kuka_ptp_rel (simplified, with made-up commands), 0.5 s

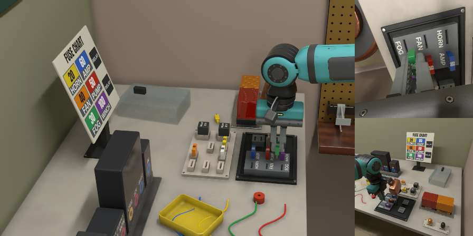R joints 5 -17 118 0 79 78, 474 -39 83, 0 0 -100, 99 12 0, 8. Base. Camera 334 1137 864, 28 -81 -51, -95 -30 -4

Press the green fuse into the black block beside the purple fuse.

PTP_REL {A1 -0.22, A2 -0.12, A3 1.35, A4 0.00, A5 -1.22, A6 0.22}
GRIP(0.0)
